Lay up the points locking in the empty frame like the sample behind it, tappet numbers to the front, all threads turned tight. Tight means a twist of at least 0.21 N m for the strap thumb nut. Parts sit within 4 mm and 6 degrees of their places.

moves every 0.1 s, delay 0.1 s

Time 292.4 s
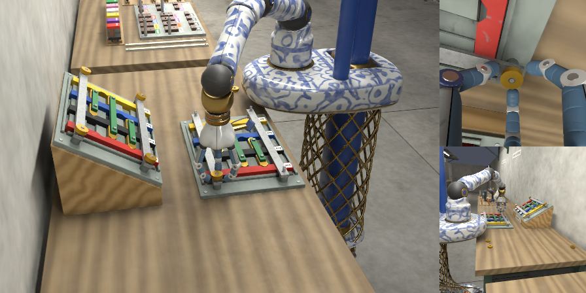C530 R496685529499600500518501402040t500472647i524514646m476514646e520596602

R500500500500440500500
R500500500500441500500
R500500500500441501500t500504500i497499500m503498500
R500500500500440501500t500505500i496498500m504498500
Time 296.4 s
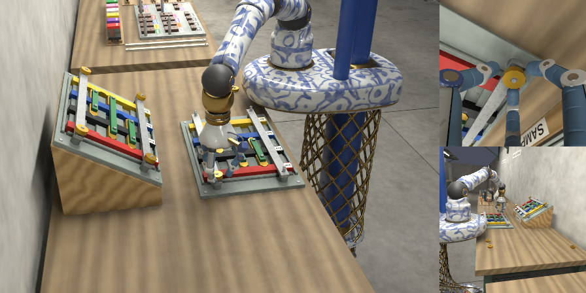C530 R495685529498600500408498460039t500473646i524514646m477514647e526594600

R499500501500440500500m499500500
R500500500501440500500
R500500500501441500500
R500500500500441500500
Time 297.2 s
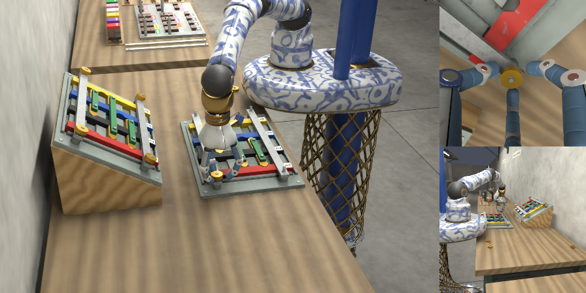C530 R496685529499600500559501419040t500472646i524514646m476514647e519596603

R500500500500440501500t500503500i498498500m503498500
R500500500501440500500t500504500i497498500m504497500
R500500501501448500500t500504500m504497500
R500500500500470500500t500504500i497498500m505497500
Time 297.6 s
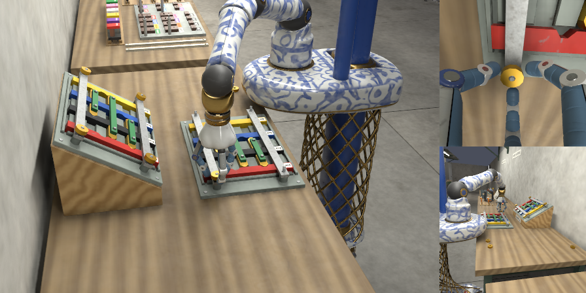C530 R496685529498600500599502485035t500475646i523513646m478513647e516598604

Rt500504500i497498500m505498500
R500500500t500499500i497498500m505498500
Rt500499500i497498501m505497500
R500500500500508500500i496498501m501500500
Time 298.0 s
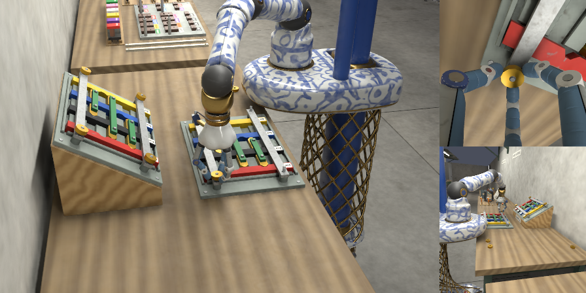C530 R496686529498600500599502511027t500477647i520511646m483510647e515598604

R500500500500530500500t500505498i496498498m506497497
R500500501500550500500t500511496i489495494m512493493
R500500500499558500500t500514494i484492490m516489490
R500499501499560500500t500515494i484491491m517488489
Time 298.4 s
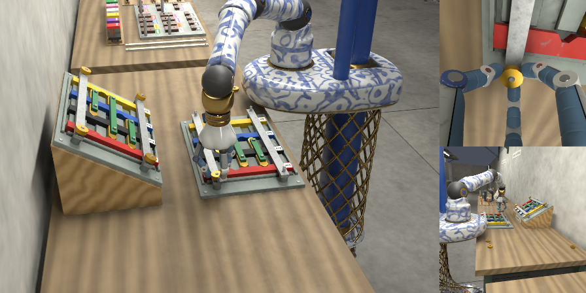C530 R496686529498600500592502461023t500479646i517509646m486511646e518597603

R500499501500560500500t500515493i483490490m518486488
R500499501500560499500t500515493i484490491
R501498501500560499500
R501498501500560500500
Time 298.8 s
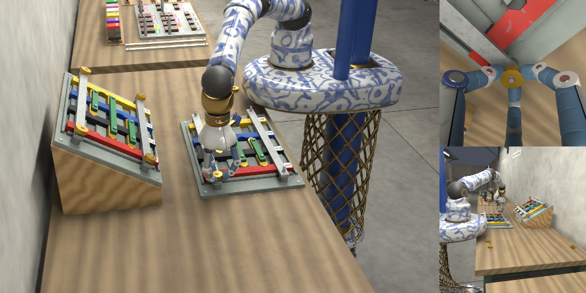C530 R495686529498600500526500404022t500479646i516510645m486511646e521596602

R501499501500559500500
R502498502499559500500
R502498501499560499500
R502499501500560499500m517484488
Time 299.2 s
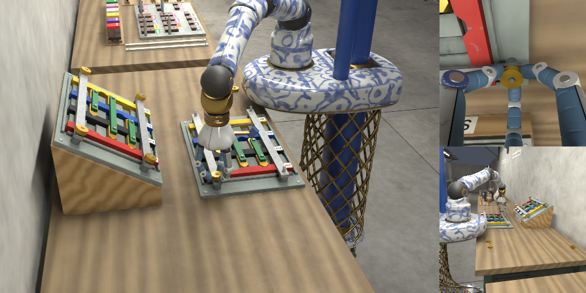C530 R495686529498600500441499419022t500480646i517510646m486511646e525595600

R502498501500560499500
R503498501500560500500
R503498500500560500500
R503498500500559500500
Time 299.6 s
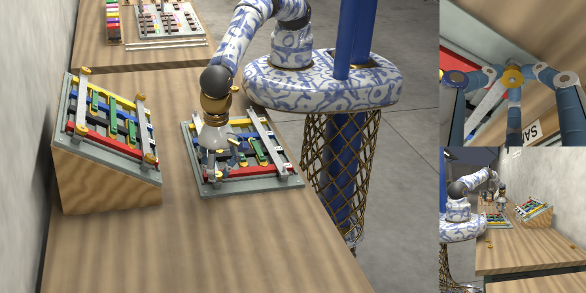C530 R495686529498600500401498485022t500480646i517510646m486511646e528595599

R502498500499559500500
R502499500499560500500t500510496i489493494m512489493
R502498500500560500500t500502499i497498499m503497499
R502498499500545499500t500499500i501500500m499500500
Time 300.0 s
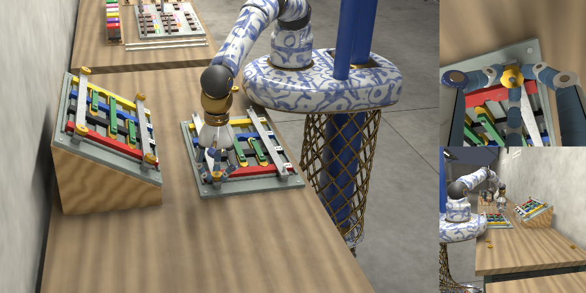C530 R495685530498600500434499575023t500479646i517510646m486511646e533595597

R502499499500502500500t500499500i501501500m499500500
R501499500500463500500t500498500m498500500
R501499500500446500500t500497500i501500499m498500499
R501499500500444500500t500494500i504501499m493503499
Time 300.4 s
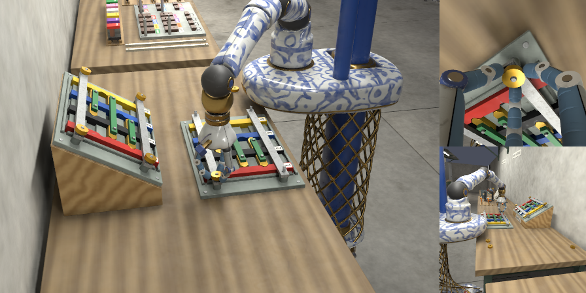C530 R495685529498600500434499575028t500478646i519513647m484513647e532595597

R500499500500444500500t500496500i505502499m492503499
R500500500500444500500i504502501m492502500
R499500500500444500500t500499501i502501501m496500501
R500499500500444500500m499499501
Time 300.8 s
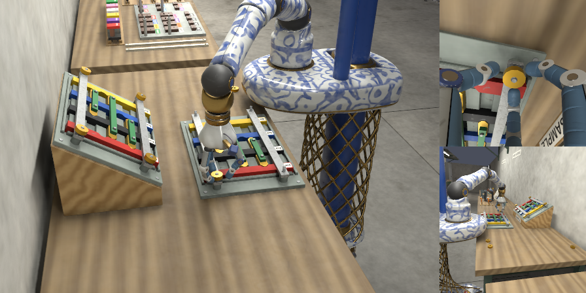C530 R495685529498600500400498490040t500473646i524514646m475515646e528595599

R500499500500444500500
R500500500500444500500m501499500
R500500500500444500500
R500500501500444501500
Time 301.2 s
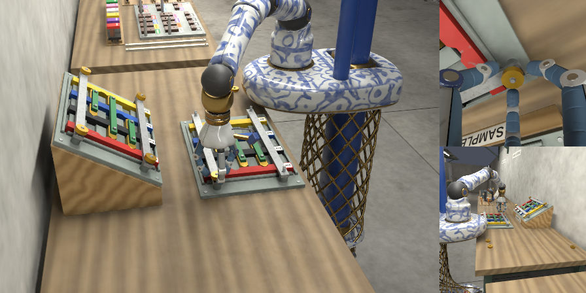C530 R495685529499600500441499419040t500472647i524514647m475514647e524595601

R500500501500444501500
R500500500501445500500
R500500499501445500500
R500500500500444500500
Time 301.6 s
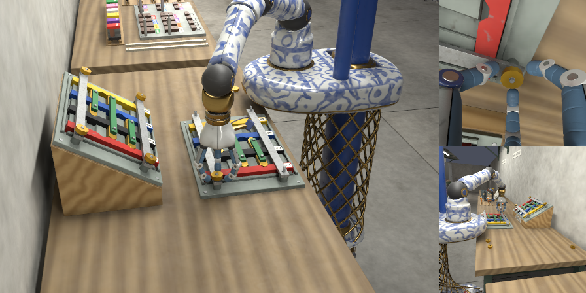C530 R496685529498600500520501402040t500472647i524514647m475514647e520596602

R500500500500444500500
R500500500500444500500t500505500i497498500m504498500
R500500500500444500500t500506500i496497500m505497500
R500500501500451501500t500506500i496497500m505497500
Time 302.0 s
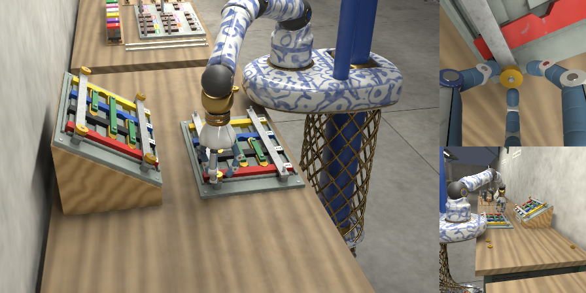C530 R496686529499600500581501441038t500473647i524514647m476514647e518597603

R500500501500472501500t500506500i495497500m505497500
R500500500t500501500i495498500m505497500
Ri495498500m505497500
Rt500503499i498499499m502499499
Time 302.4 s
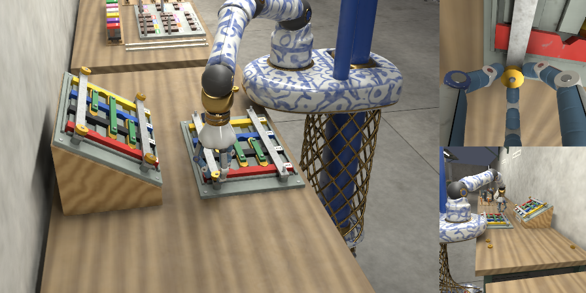C530 R496686529498600500599502483026t500478647i519511647m483510647e516597604

R500500500500506500500t500512496i490494495m509494495
R500500500500526500500t500519492i481489489m518490489
R500500500500544499500t500519491i479488488m520488488
R501500500500551499500t500517492i481489489m518487489
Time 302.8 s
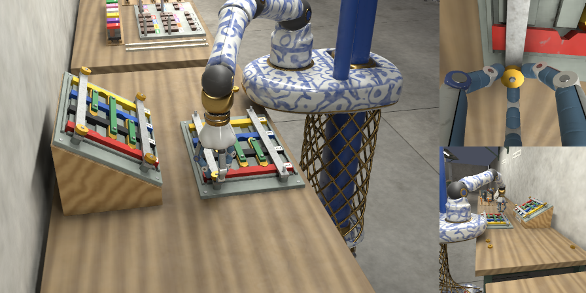C530 R495686529498600500591502459023t500480647i517510646m485510646e517597603

R501499500500552500500t500519490i479487487m520486487
R501499500500552500500t500521489i477486485m522484485
R501499500500552500500
R501499500500553500500
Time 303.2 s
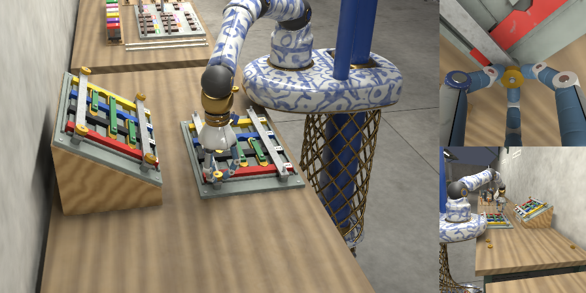C530 R495686529498600501536501407022t500481647i516510646m485510646e521596602

R501499500499553500500i477485485
R501499500499552500500
R501499500499552499500
R501499500500552499500
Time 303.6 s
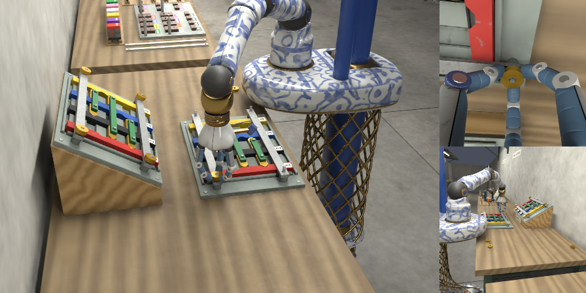C530 R495686529498600500459500409022t500481647i516510646m485510646e524595601

R502499500500552500500
R502499500500553500500
R502499500499550500500m522483484
R501499500500541500500
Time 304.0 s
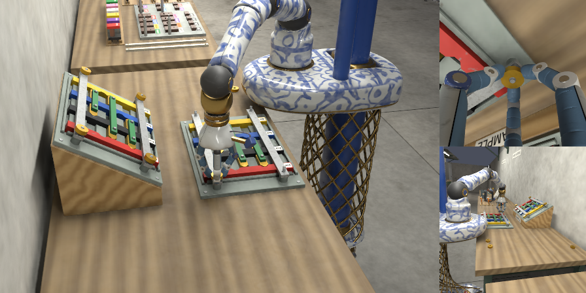C530 R495686529499600501406499465022t500481646i516510646m485511646e527595599

R501499500500534500500
R502499500500531500500
R502499500499531500500
R502499500500531500500m521482484
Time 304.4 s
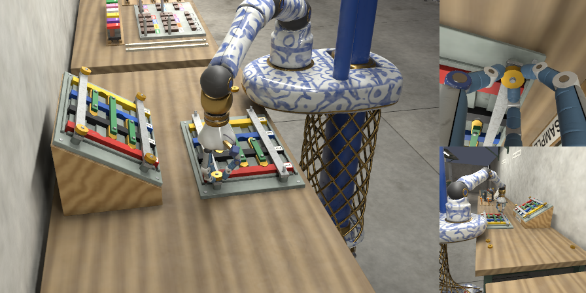C530 R495686529498600501401498510022t500481646i517510646m485511646e529595599

R501499500500531500500
R501499499500530500500
R501499500500530500500
R501499500500531500500
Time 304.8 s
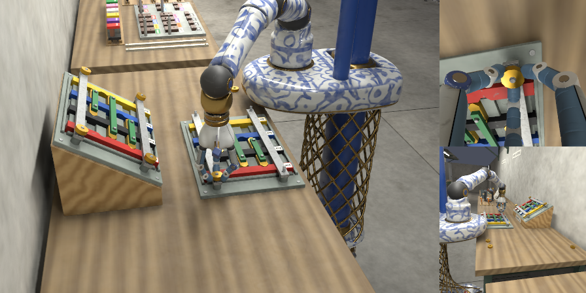C530 R495686529499600501419498558022t500481646i517510646m485511646e531596598

R501499500500531500500i477484484m520481485
R501499500500530500500
R501499500500530500500
R501499499500531500500
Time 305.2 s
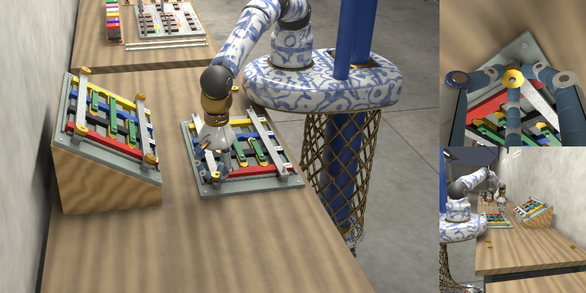C530 R495686529499600501448499585022t500481647i517509646m485511646e532596597

R500499499500531500500i474488484m517479485
R500499499500531501500i472491484m514476486
R499499500500528501500
R499500500500491500500i470496484m511472486
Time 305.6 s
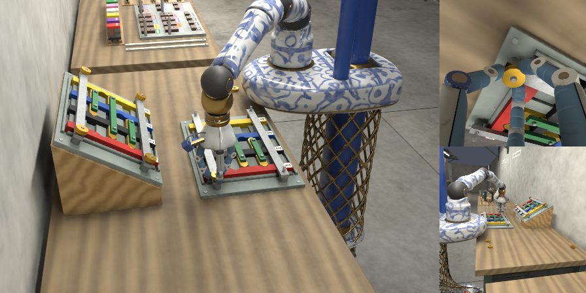C530 R495686529499600501491499600023t500481646i521504646m490515645e534596596

Ri467497484m514479487
hold
Rt501520490m519486488
hold
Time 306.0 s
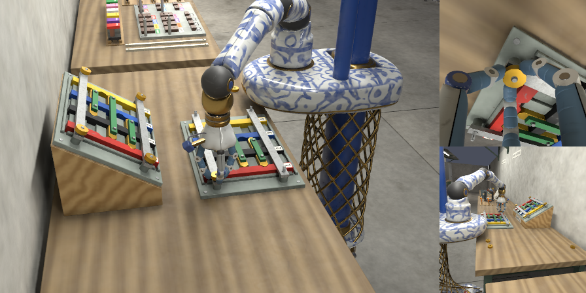C530 R495686529499600501482499598022t500482646i521506646m484505645e534596596

R499500501500503500500
R499500502500508500500t501519490i469494484m520487487
R499500502500511500500
Rt501519490i468496483
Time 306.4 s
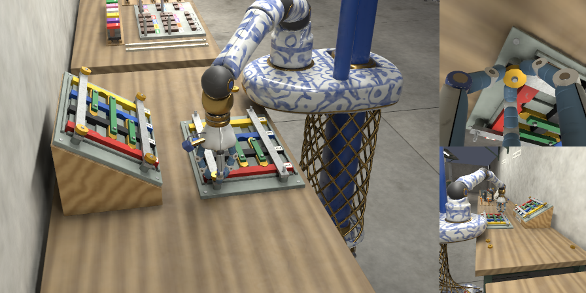C530 R495686529499600500487499599021t500482646i521506646m484506645e534596596

R499500502500503500500
hold
Rt501519490i466498483
R500499501500500500500
Rt501519490m519486487
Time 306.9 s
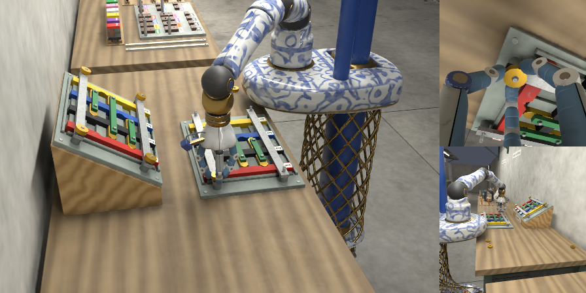C530 R496685529499600500492500600022t500482646i522506646m485507645e534596596

Rt501519490i465499482
Rt501518490
R499500501500500500500t501513494i474494488m514490492
R499500502500493500500t500504499i492499498m504497498
R498500503500483500500t500499500i501500500m499500500
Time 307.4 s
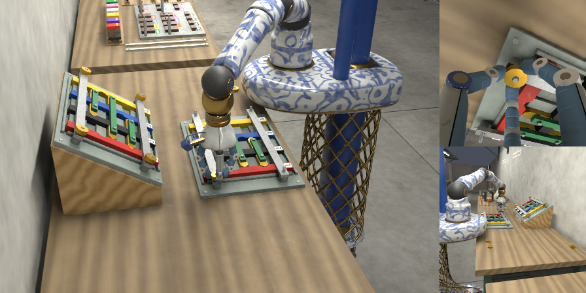C530 R496685529499600500489500599022t500482646i522506647m485507646e534596596

R498499502500470500500t500499500m499501500
R499498501500458500500t500499499i501501500m499502500
R499495501500449500500t500499499i502501500m499502500
R499492500500444500500t500494500i505504500m495505500
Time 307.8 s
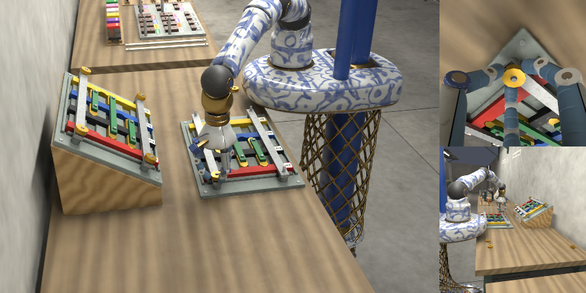C530 R495685529499600500450499587027t500480647i523507647m482507646e533596597

R499491500500442500500t500492500i503505500m494506500
R500490500500441500500i500504500
R500489501500441499500t500498500i498503500
R500490501500443499500m499501500
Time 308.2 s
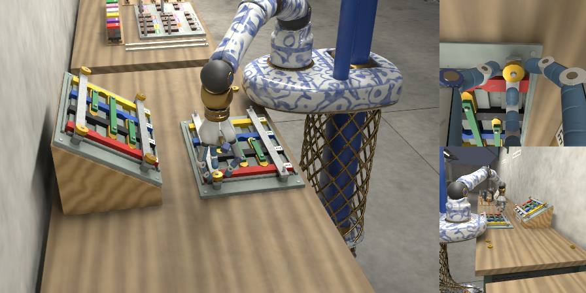C530 R495682529498600501402498519040t500472646i526512647m477513646e529593599

R500492500500449500500
R500494500500458500500
R500496500500476500500
R500499500500492500500
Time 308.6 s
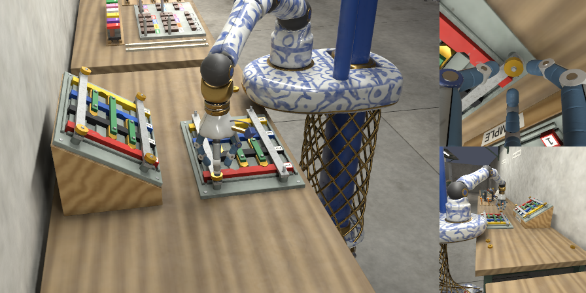C530 R495678529499600501416499446040t500472647i525514647m476514646e526592601

hold
hold
R498494505500501500500t500503500i496498500m502499500
R496487512500503501500t500509500i495498500m507496500
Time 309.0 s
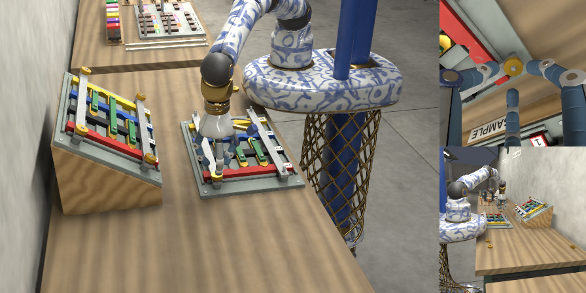C530 R495678530499600501420500440040t500472647i525513647m476514646e526591602

R490474526499506502500t500505500i495498500m509495500
R484466541499509503500t500505500i495497500m504498500
R478470553499511503500t500504500i495497500m504498500
R475481558499513504500t500503499i496498498m503498499
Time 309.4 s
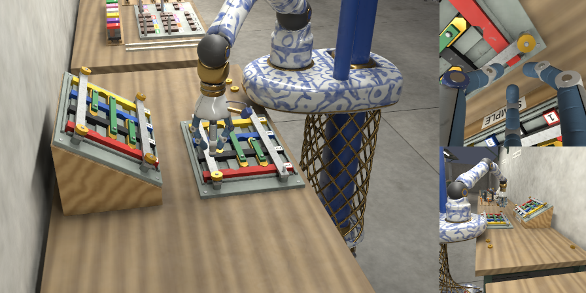C530 R490667543495600499414495449025t500480647i519511647m483510646e527572614

R473491559499514504500t500509496i489494494m512493494
R473497558499513504500t500501499i497499499m502499499
R471500558499513504500t500505498i493496497m506497497
R470500557499514504500t500508497i490494495m509495495
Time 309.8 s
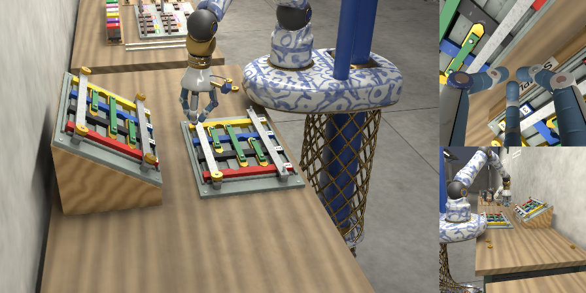C530 R478663568489599498406489467011t500485644i512507644m489506644e527559628

R469500556498514504500i489493494
R467500555498513504500t500494503i508504504m492504504
R466500554498513504500
R466500553497513505500
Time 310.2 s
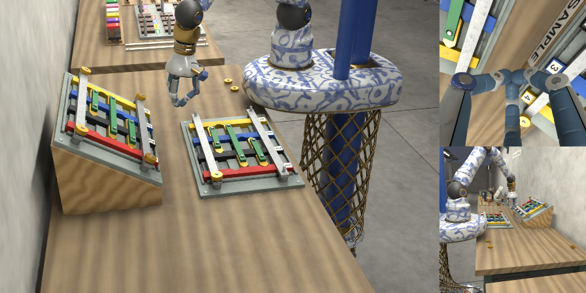C530 R464663593483598497402483487007t500487644i509505644m490505643e526554639

R465500552497513505500m497502502
R464500552497513504500i501501501m499501501
R463500551496513504500
R462500550496513504500
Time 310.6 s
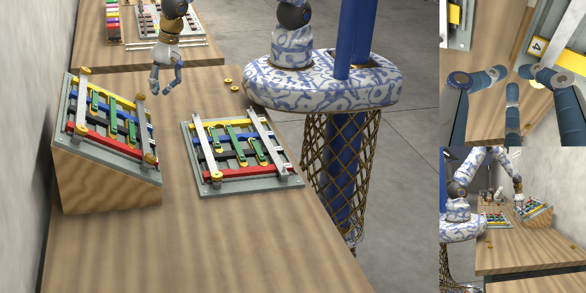C530 R449663616476597496403476507018t500483646i515508646m485509646e521552647

R461500549496513504500
R460500548496513504500
R459500548495513504500
R458500547495513504500
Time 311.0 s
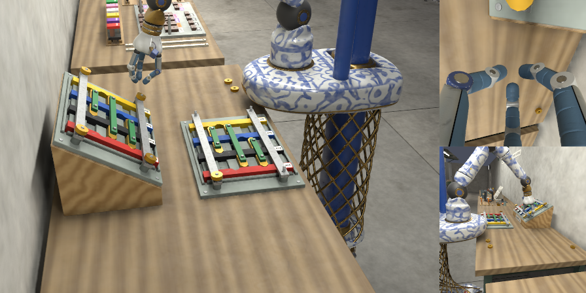C530 R432663637470595495408472528019t500483646i515508647m485509646e513555655

R457500546495513504500
R456500546494512504500
R455500545494512504500
R453500544494512505500
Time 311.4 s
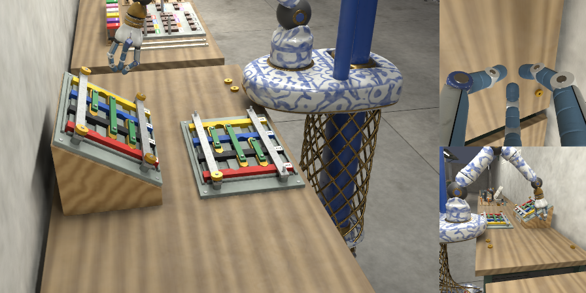C530 R413664658464593493416471547019t500483646i515508647m485509646e502561664

R452502543494512505500
R452505543494513504500
R451517542493513504500
R450531540493512504500
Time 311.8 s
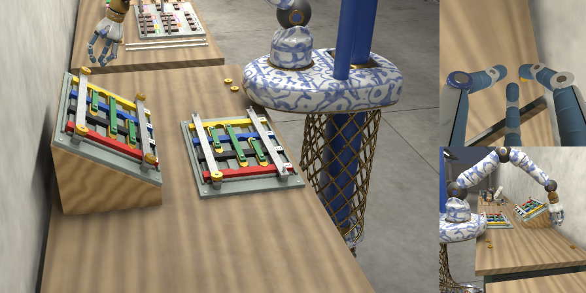C530 R392665677458590492429472564019t500483646i515508647m485509646e489575674

R453542536494511504500
R460544531495509504500
R473533520496506504500
R485519510498504503500
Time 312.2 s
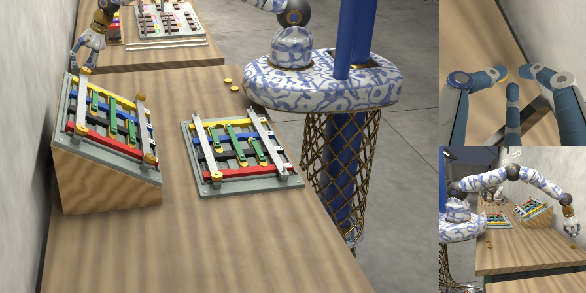C530 R374683692453588491440476576019t500483646i515509647m485509646e477600683

R494507502
hold
hold
hold
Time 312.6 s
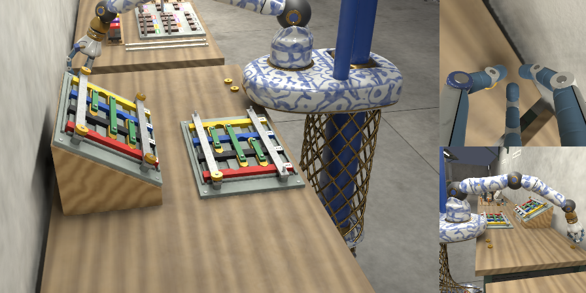C530 R371686693451587492442475578019t500483646i515509647m485509646e477602683

hold
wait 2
R499500499
hold
R500500500
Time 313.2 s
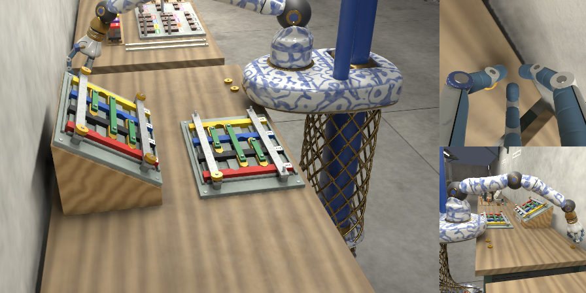C530 R371686693451587492442475578019t500483646i515509647m485509646e477603683

hold
hold
R500504500
R499508500
R498510500499500500500
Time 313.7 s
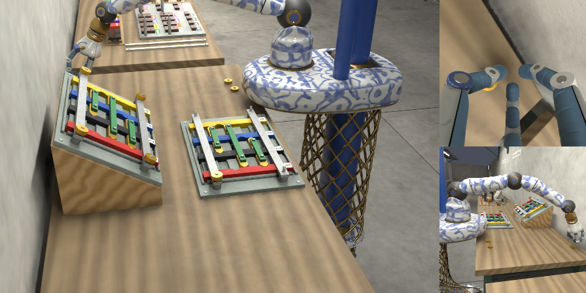C530 R371687693451587492442475578019t500483646i515509647m485509646e476604683

R499510500
R500510500
R500511500
R500510500
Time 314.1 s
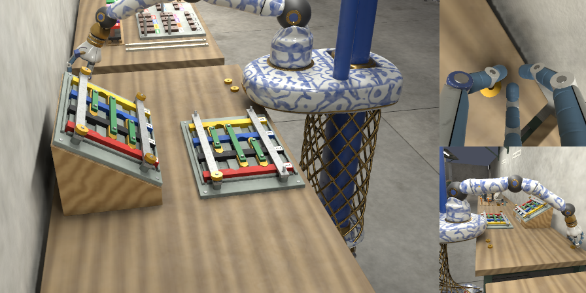C530 R371691692451587491442476578019t500483646i515509647m485509646e476607684

R500508500
R502505500
R504501501501500498500
R510499502501500496500
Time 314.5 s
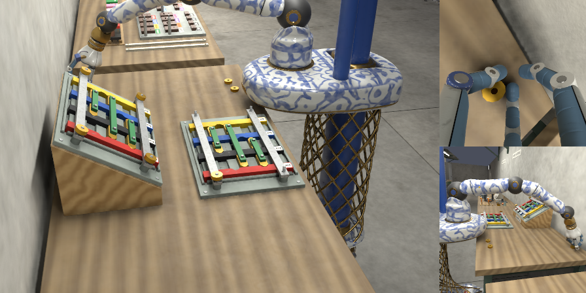C530 R371694693452587491442476578019t500483646i515509647m485509646e475608684

R517500502501500494500
R522500504501500493500
R524499504502499492500
R526499504502499491500
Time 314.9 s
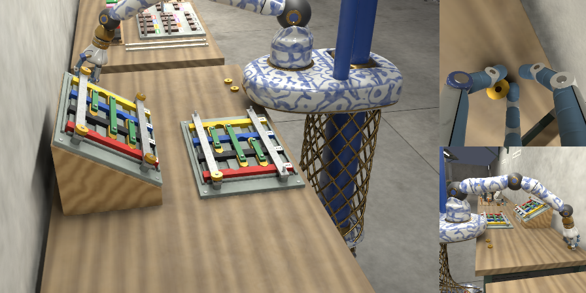C530 R379694694459591492440479577019t500483646i515509647m485509646e476604683

R526500504502500490500
R526500505501500490500
R525500505501500491500
R523501505502500492500
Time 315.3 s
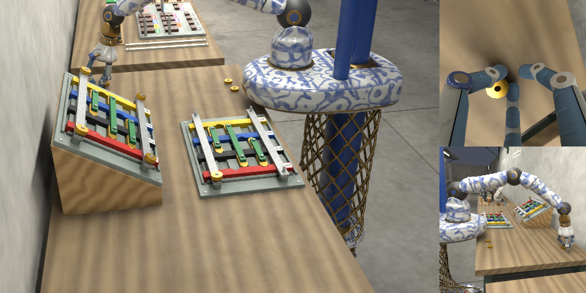C530 R390695696472596494437486577019t500483646i515509647m485509646e478597682

R520500503501500494500
R513500502501500496500
R506499501501500497500
R500498500
